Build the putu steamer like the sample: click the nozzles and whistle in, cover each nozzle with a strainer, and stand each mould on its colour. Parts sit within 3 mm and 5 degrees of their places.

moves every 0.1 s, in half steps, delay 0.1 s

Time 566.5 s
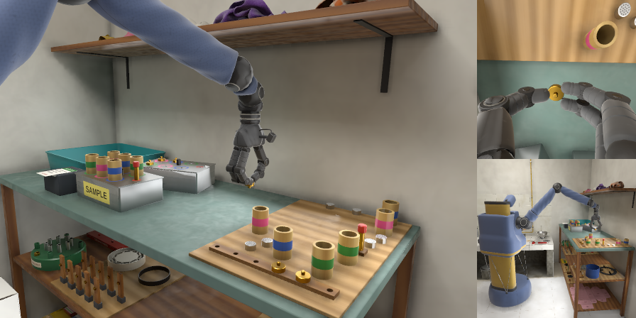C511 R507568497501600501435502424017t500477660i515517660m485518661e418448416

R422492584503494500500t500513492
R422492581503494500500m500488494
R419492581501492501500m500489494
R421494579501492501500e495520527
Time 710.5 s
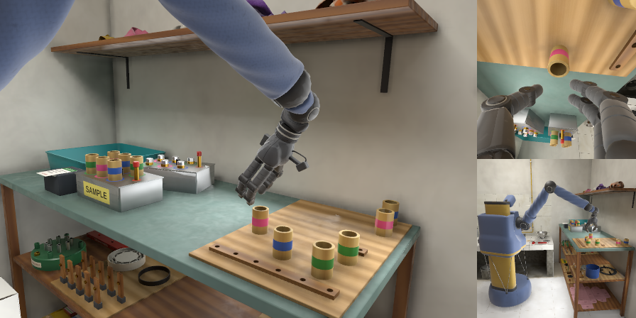C511 R513567463462587532440503420047t500464676i515533678m485534678e460452352

R516498490
hold
hold
hold
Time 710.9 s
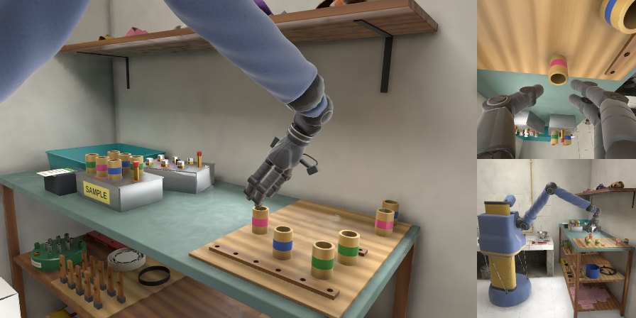C511 R517567461460586531440500420047t500465676i515534678m485534678e463455351

R499498499
hold
R497498500
hold
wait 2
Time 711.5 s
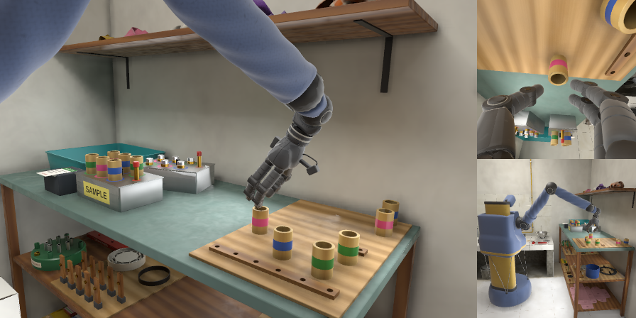C511 R517568461460586531440500420047t500465676i515534678m485534678e463455352

R497516500
R494536500
R496550501
R499550499
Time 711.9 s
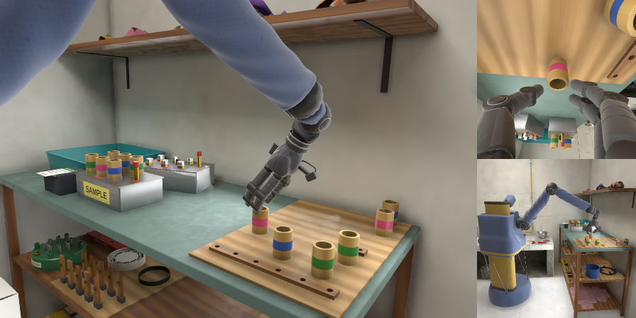C511 R516573461460586531440500420047t500465676i515534678m485534678e464456353

R499534499
R499514499
hold
hold
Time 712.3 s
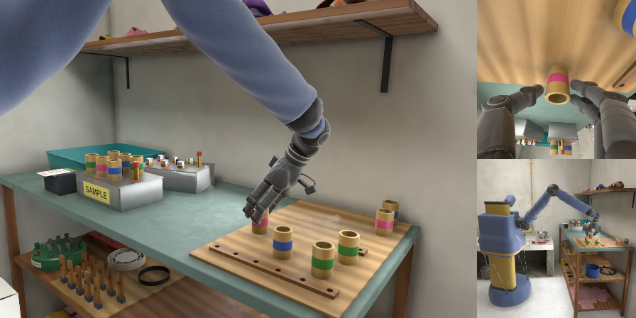C511 R516580461460586531440500420047t500465676i515534678m485534678e467459354

Rt500504500i500496500m500496500
R497498500i500495500m500495500
R497500500t500504500m500495500
Rt500504500i500495500m500495500
Rt500504500i500501500m500495500
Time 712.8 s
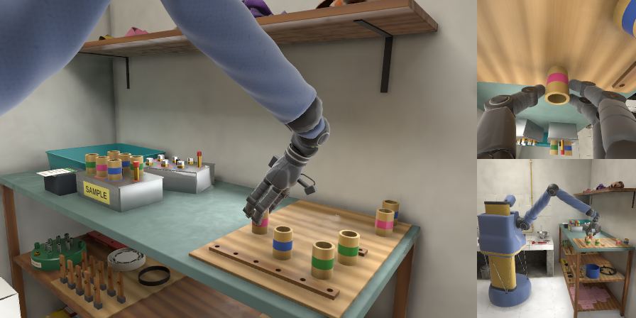C511 R516580461460586531440500420039t500468676i515530678m485530678e466459354

Rt500501500i500499500m500499500
Rt500504499i500496499m500497499
Rt500509497i500492498m500494498
Rt500512496i500490497m500491497
hold
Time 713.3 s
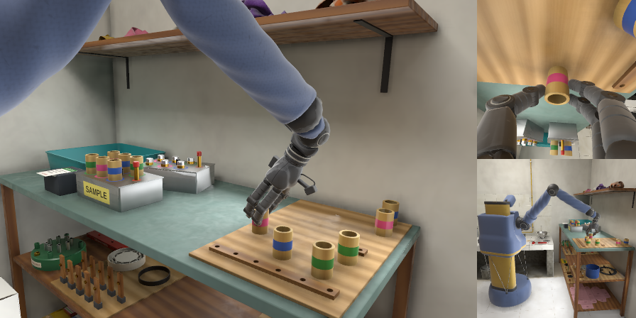C511 R516580461460586531440500420037t500470676i515529678m485528678e467459354

R499496499i500490498m500491498
hold
hold
Rm500492498
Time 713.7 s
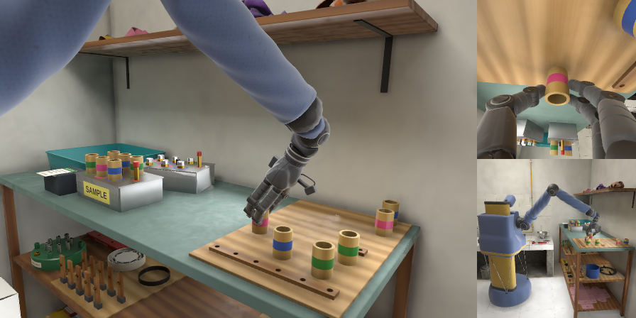C511 R516580461460586531440500420035t500470676i515529678m485527678e466459354

hold
hold
R499490499
R494480503
R481468524
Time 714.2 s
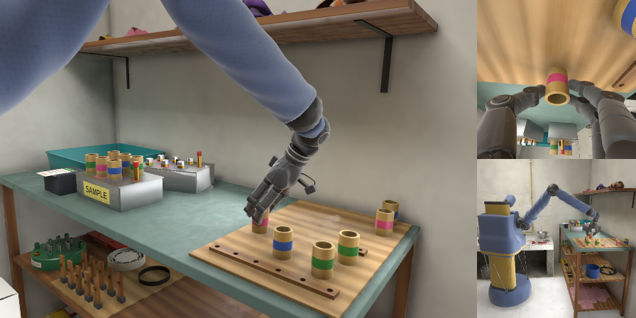C511 R516579461460586531440500420035t500470676i515529678m485527678e466458354

R464462546
R448464570
R438470585
R435474591
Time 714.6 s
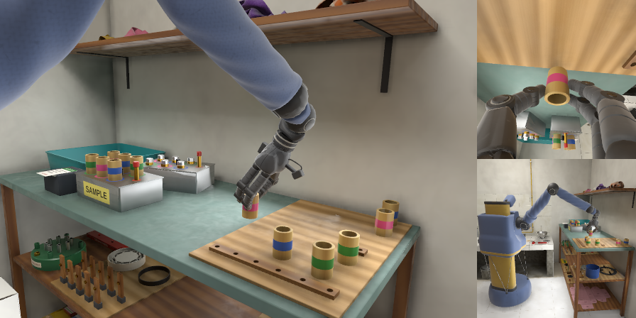C511 R508572473460587530440500420035t500470676i515529678m485527678e464456357

R436476589e495508558
R435474588
R434474589
R434474589
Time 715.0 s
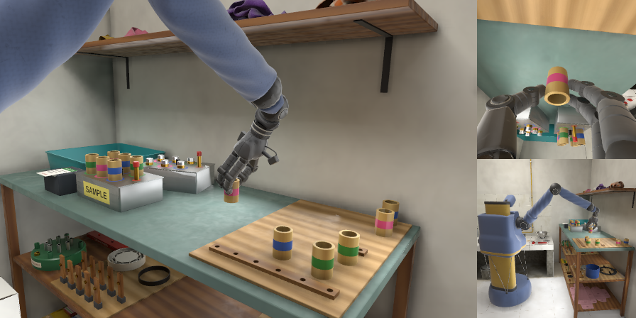C511 R495567492460587530440500420035t500470676i515529678m485527678e461455368

R435474588501500501500
R435474588
R435474588
R436474587
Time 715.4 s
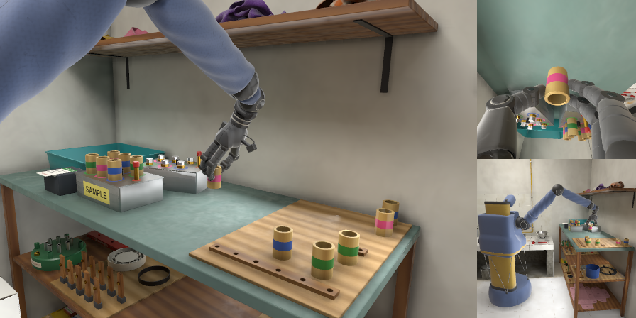C511 R481563512460587530440500420035t500470676i515529678m485527678e458456379

R435472588
R436472587
R435474588
R436476587
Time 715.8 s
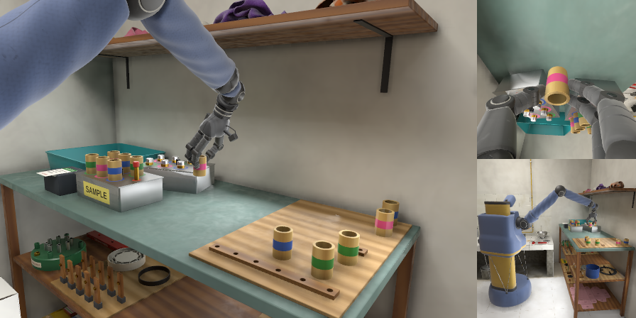C511 R467558531460587530440500420035t500470676i515529678m485527678e454458392

R436474587
R436474587
R436476587
R436482589
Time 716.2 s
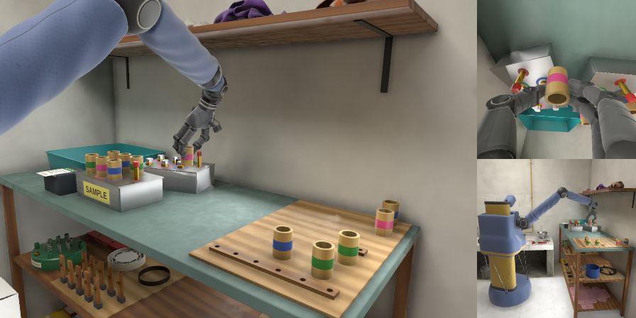C511 R454553551460587529440500420035t500470676i515529678m485527678e448462406

R434488589
R434492589
R434494589
R436494587
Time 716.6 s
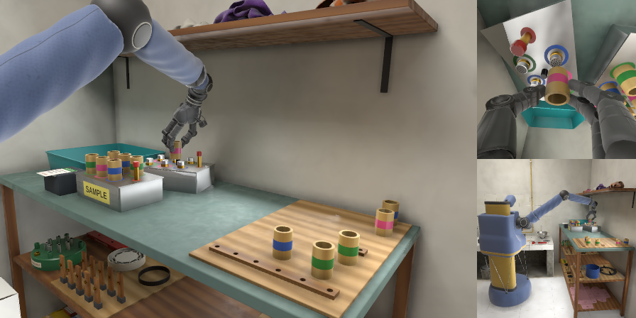C511 R441552568460587529440499420035t500470676i515529678m485527678e439468423

R439494584
R441494580
R444496574
R454496561
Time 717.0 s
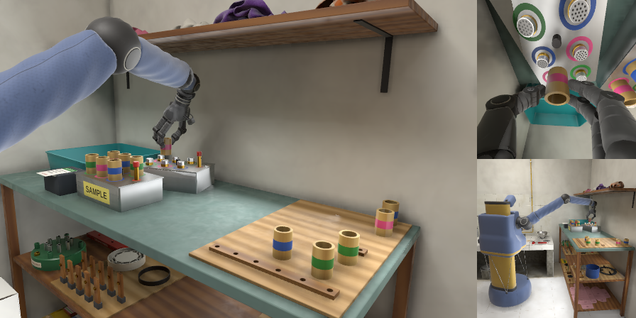C511 R427552589460587529440500420035t500470676i515529678m485527678e429478439

R468496542
R481494521
hold
hold
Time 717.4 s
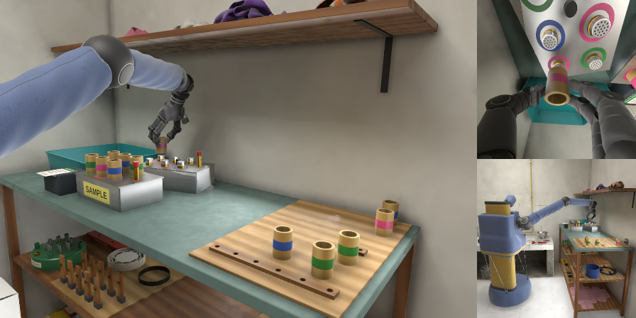C511 R421552598460587530440500420035t500470676i515529678m485527678e422485448

hold
hold
hold
R499494496
hold
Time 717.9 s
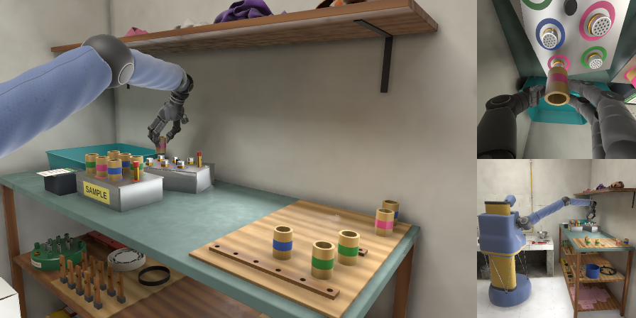C511 R421552598460587530440500420035t500470676i515529678m485527678e422485448

hold
R499494496
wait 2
R494498497497500497500
R492502497494500494500
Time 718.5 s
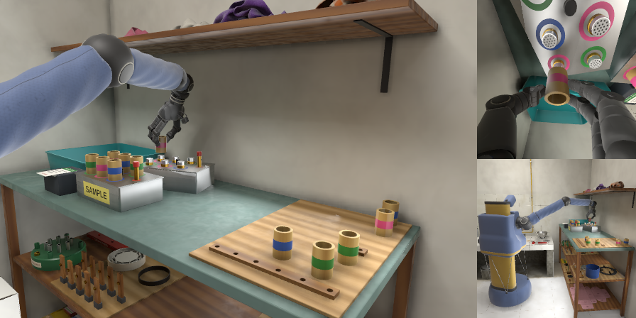C511 R421551597460587530440500420035t500470676i515529678m485527678e422485448

R492508497
R496514496499500499500
R500520494
R499524496
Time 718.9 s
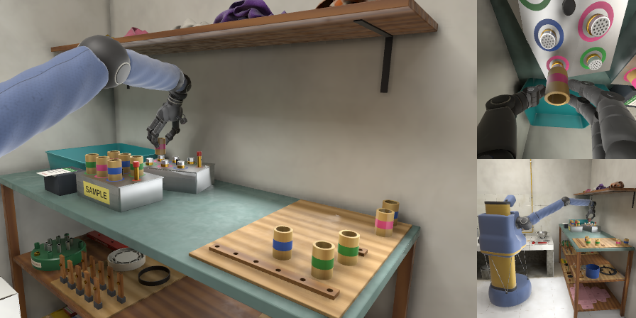C511 R420554597462588528440499420035t500470676i515529678m485527678e420486450

R497524497
R497520497
R499514496500500500500
R499508496
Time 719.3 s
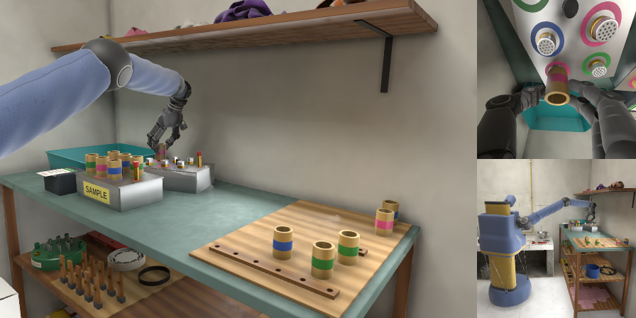C511 R420560598462588528440499420035t500470676i515529678m485527678e421487450

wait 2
Rt500508498i500492498m500494499
R499496496t500503499i500497499m500498499
Rt500499500i500501500m500501500
R499492496t500498500i500502500m500502500
R499474496t500498500i500502500m500502500
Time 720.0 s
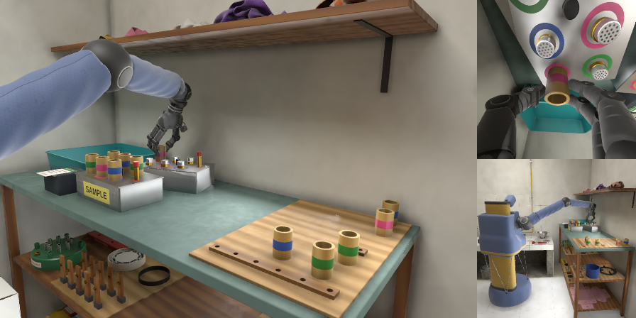C511 R420561597462588528440499420036t500470676i515529678m485528678e421488450

R499454493
R507438479499500499500
R519440462499500496500t500498500i500503500m500504500
R535464438497500494500t500498500
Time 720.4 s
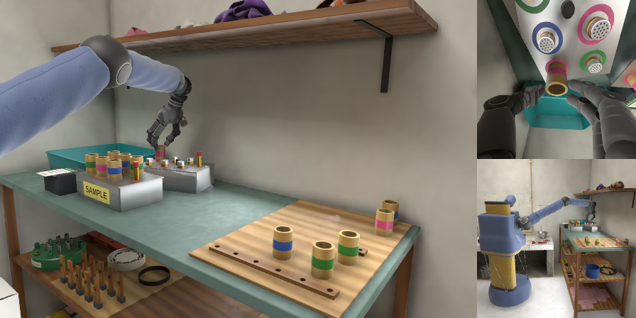C511 R421554596462589527440499420040t500468676i515531678m485530678e420484449

R547494419494500491500t500498500
R554512409493500493500t500498500
R555516405492500491500
R558518402492500491500
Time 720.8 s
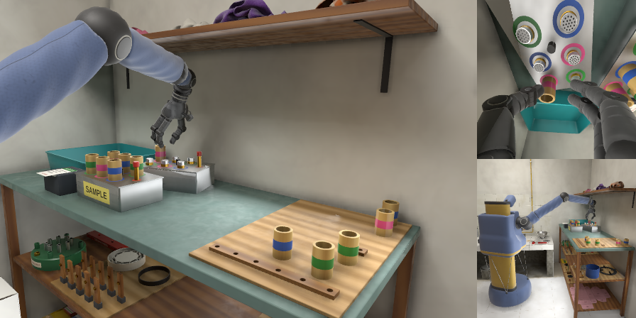C511 R430551581467591525440500420046t500465676i515534678m485534678e425472437

R557516403493498490500e508460456
R557516403492498489500
R557516403490500490500
R557516403492500491500
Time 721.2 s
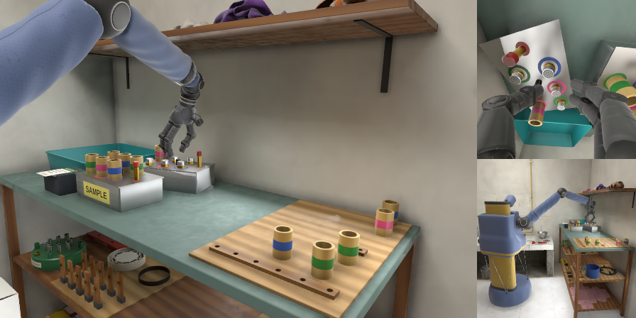C511 R443556561472594521440500420047t500464676i515534678m485534678e428460423

R558518405492500491500
R558518402492500489500
R555516405492500489500
R555516405492500491500
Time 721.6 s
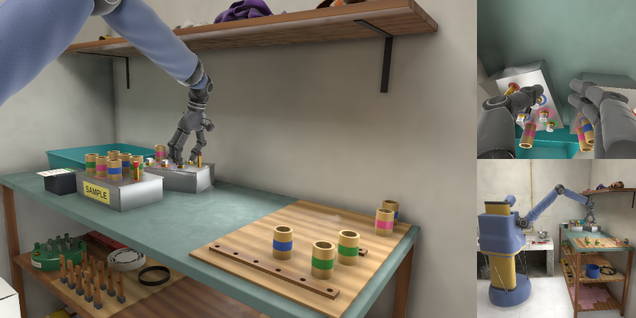C511 R456560540478596516440500420047t500464676i515534678m485534678e429451412

R558516405492500491500
R558518405493500490500
R557516406493500490500e483480486
R555514405492498491500e483484491
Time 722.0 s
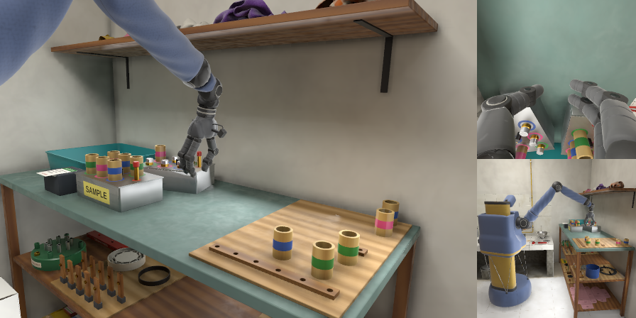C511 R467564522484598512439500420047t500464676i515534678m485534678e428445403

R560512403490500490500e489486489
R558508402490500490500e510490473
R558502402493500490500e529494458
R560498401493500490500e539500448
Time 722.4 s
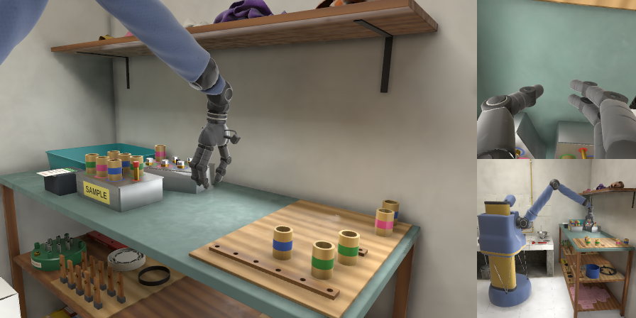C511 R481568500491599507439500420047t500464676i515534678m485534678e426440397

R558496402492500489500e540504450
R557496403490500490500e540506453
R558496405490500490500e540506455
R558496402490500490500e540510453
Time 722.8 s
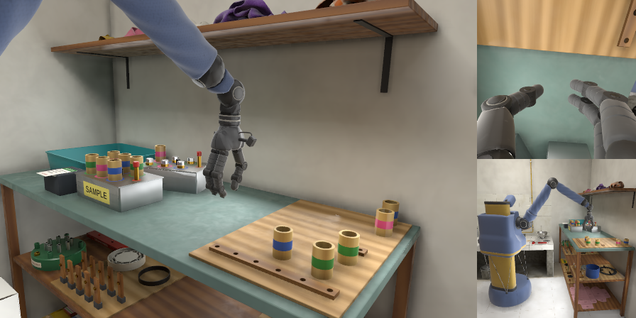C511 R494568479497600503439500420047t500464676i515534678m485534678e434438382

R558496402493500490500e540512453
R558496402492500491500e540514453
R560494403490500490500e542518454
R558496405492500489500e543522450
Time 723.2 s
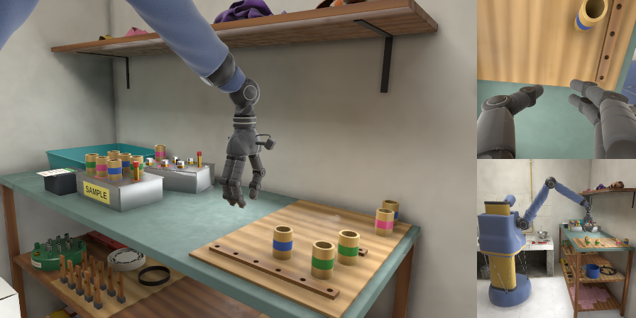C511 R506568458503600498439500420047t500464676i515534678m485534678e442439368

R557498403492500489500e545524448
R555496405492500491500e543526450
R552496413492500491500e545528451
R541496433493500493500e537526467
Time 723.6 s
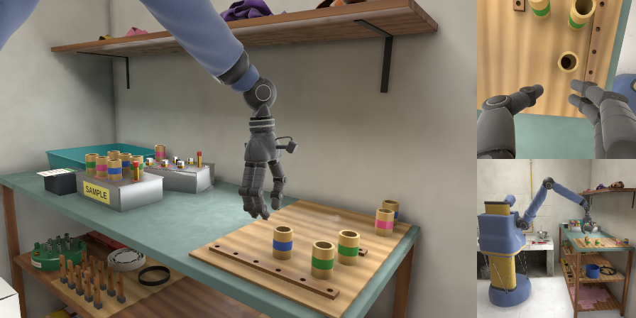C511 R519569438510599493440501420047t500464676i515534678m485534678e450443353

R526496455494500494500e527522482
R512496480e517516500
R503496494
hold
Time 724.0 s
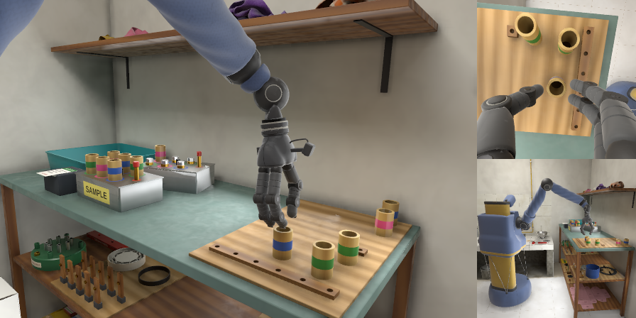C511 R526569427513599491440501420047t500464676i515534678m485534678e455446345

hold
hold
hold
R496498501
R497498503
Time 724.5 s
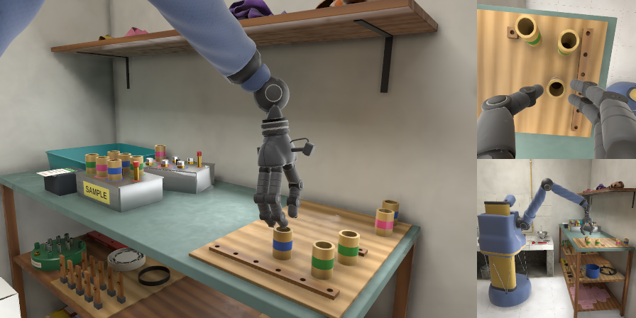C511 R526568427514599490440500420047t500464676i515534678m485534678e455446346

hold
hold
hold
R497512500e527524502
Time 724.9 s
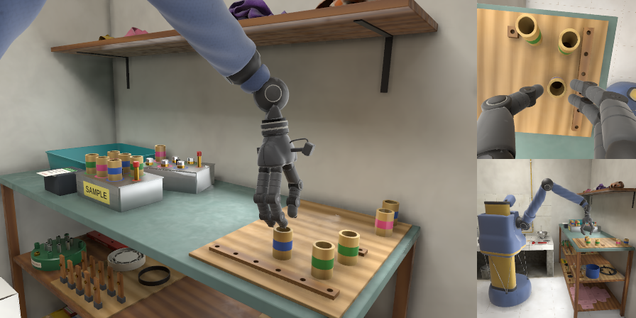C511 R526569428514599490440500420047t500464676i515534678m485534678e455446346

R496528501e547542494
R496542501e545544498
R497542500e532532508
R497528500e521522510
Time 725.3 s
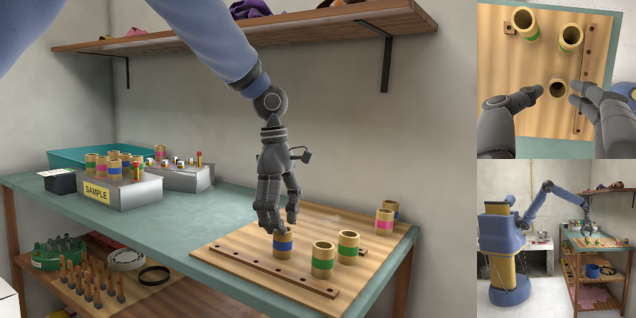C511 R526574428513599490440500420047t500464676i515534678m485534678e461451344

R497510500
hold
hold
R499498499t500503500i500496500m500496500
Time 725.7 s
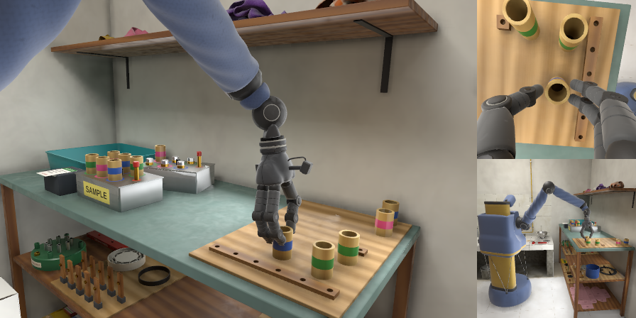C511 R525578428514599490440500420047t500464676i515534678m485534678e463454344

Rt500504500i500495500m500495500
R499500499i500495500
Rt500504500i500495500m500495500
Rt500504500i500495500m500495500
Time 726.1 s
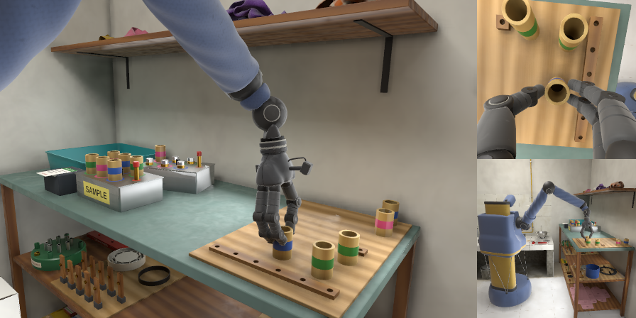C511 R525579428514599490440500420039t500468676i515529678m485529678e463454344

Rt500499500i500495500m500499500
Rt500503499i500497499m500498499
Rt500508498i500495498m500495498
Rt500513496i500493497m500492497
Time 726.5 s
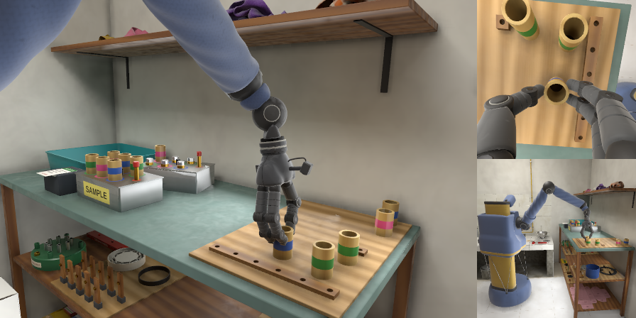C511 R526579428514599490440500420037t500468676i515527678m485528678e463454344

Rt500510497i500494498m500494498
Rt500510498i500493498m500493499
Ri500492498
hold
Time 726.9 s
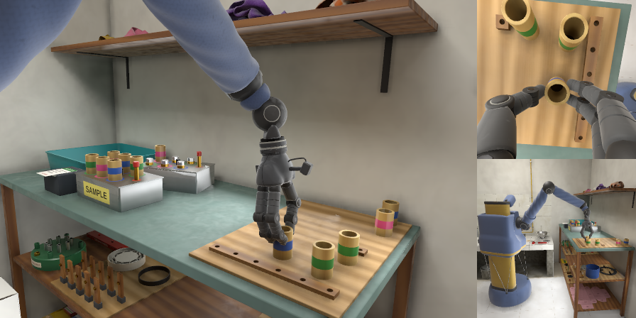C511 R526579428514599490440500420034t500470676i515527678m485527678e463454344

Rt500510497m500492498
hold
Ri500491498
hold
R497496500t500510497
R497490500
R493482501
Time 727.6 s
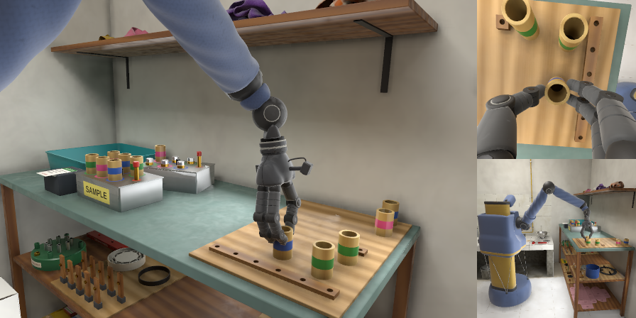C511 R525579428514599490440500420034t500470676i515527678m485527678e463454344

R469474514500498500500e513514499
R440472527500496500500e517518497
R419482545500494500500e508510517
R409490561500494500500e501502538
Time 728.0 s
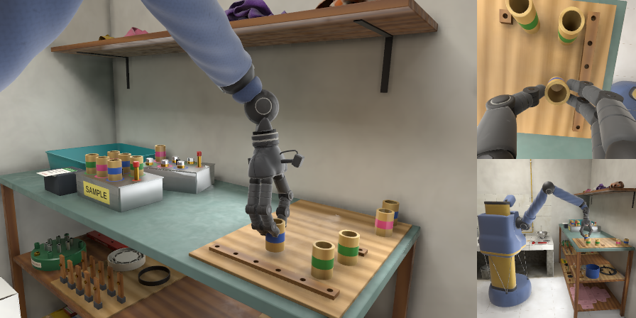C511 R519575431514599490441500419034t500470676i515527678m485527678e464454342

R408496572500492500500
R415498579499492501500
R421500585499492501500
R425500589501494501500
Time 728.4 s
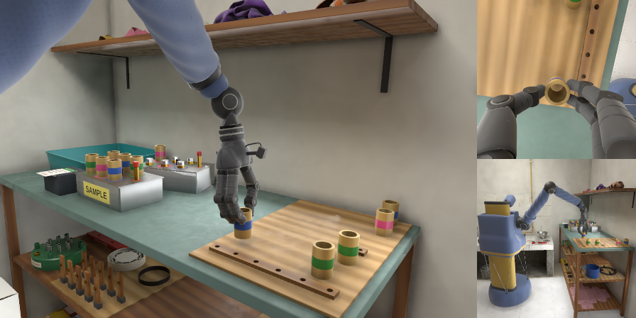C511 R501574445515598491445500416034t500470676i515527678m485527678e462453351

R429498591501494501500
R433496592501492501500
R436496595501492501500
R440498597501492501500
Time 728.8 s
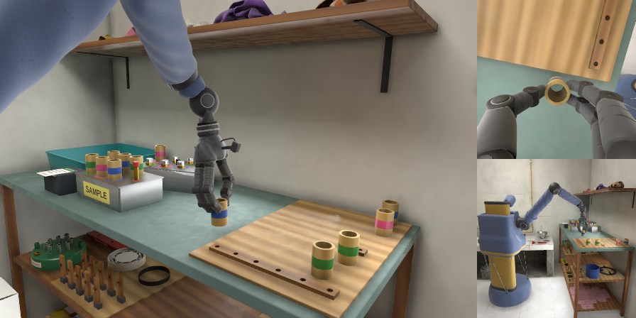C511 R488574463515598491449500414034t500470676i515527678m485527678e460454367

R443498600501492501500
R446498600503494500500
R449496600503494500500
R450496601503492500500
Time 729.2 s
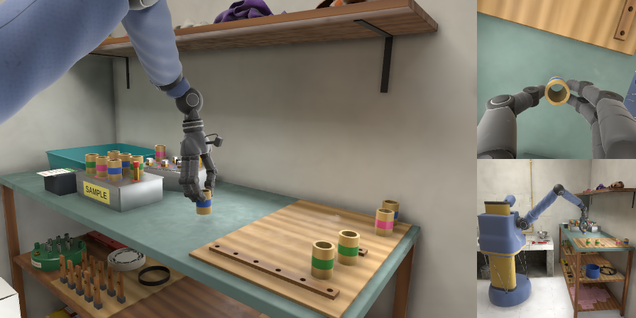C511 R474574487515598492454500411034t500470676i515527678m485527678e454456387

R453492601501492499500
R455486603501492499500
R457472600501492501500
R460458597501492501500
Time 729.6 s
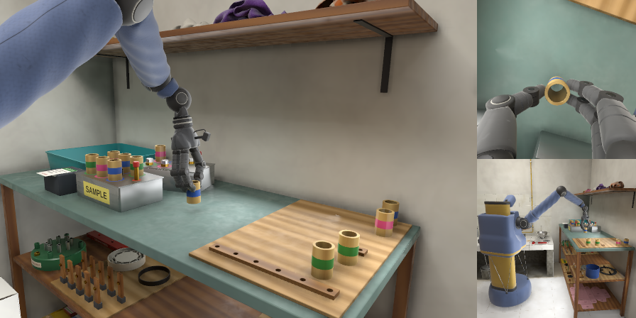C511 R464573509516598492459499409034t500470676i515527678m485527678e443459407

R462448596503494500500
R462448596503494500500
R465448593503494500500
R467448590503494500500
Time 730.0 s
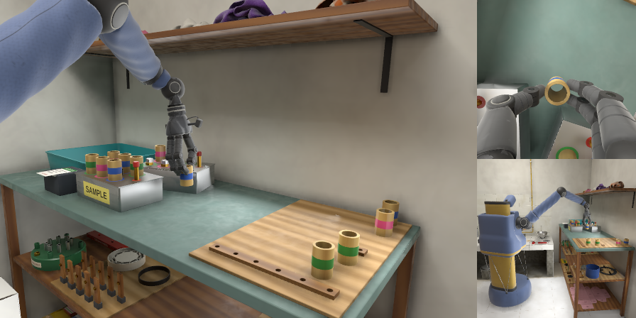C511 R455564530516599493463499407034t500470676i515527678m485527678e426459425

R470450584503494500500
R473454582501494499500
R473462579501494499500
R472474577501494499500
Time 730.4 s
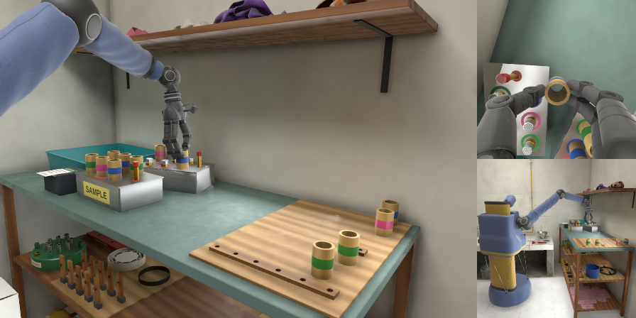C511 R449554550516599494467499405034t500470676i515527678m485527678e404465442

R476482576503494500500
R476488570503494500500
R481492561e459598567
R481494558501496499500e471608565
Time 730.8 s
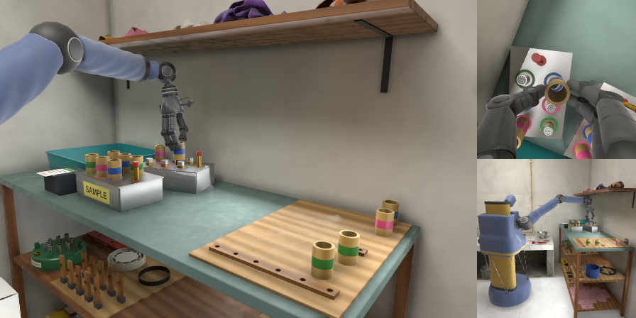C511 R444551567516599495471499404034t500470676i515527678m485527678e388480458

R482496559503494500500e488604554
R482498559e504594541
R482496559503496500500e522598537
R482494556503496500500e536608535
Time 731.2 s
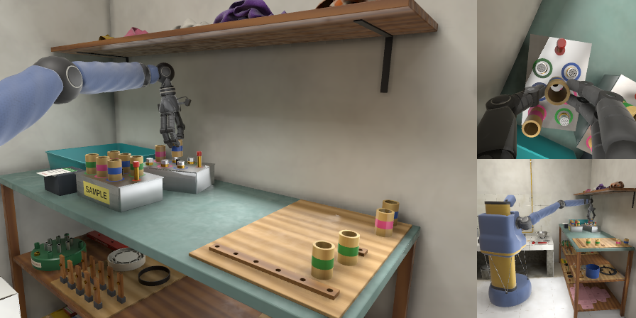C511 R439550580516599495475500403034t500470676i515527678m485527678e383498468

R488496542e543596525
R497498525503498500500e544568513
R497496514e542544506
R497494506
